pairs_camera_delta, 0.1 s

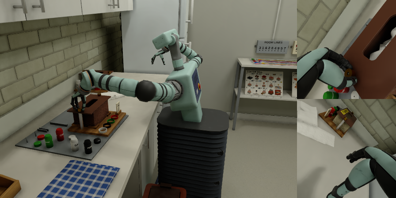R 80 -288 1876, 1 93 38, -95 -10 28, 81, tips 13 -10 103, 18 89 104, 3 90 105. L -354 50 1198, 2 93 37, 92 13 -38, 20, tips 14 -24 104, 20 -54 106, 6 -58 104. Base. Camera 640, -1 -93 -38

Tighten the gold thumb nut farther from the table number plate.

R: position x=-1 y=+0 z=+0 rotation rx=+0.0 ry=+0.0 rz=-0.1 thumb thumb_x=+0 thumb_y=+0 thumb_z=+0 | L: position x=-1 y=+0 z=+1 rotation rx=+0.0 ry=-25.1 rz=-10.0 grip=+2 thumb thumb_x=+0 thumb_y=+1 thumb_z=-1 index index_x=+0 index_y=-1 index_z=-1 middle middle_x=+0 middle_y=+2 middle_z=+0 | base forward=+0 left=+0 turn_left=+0.0
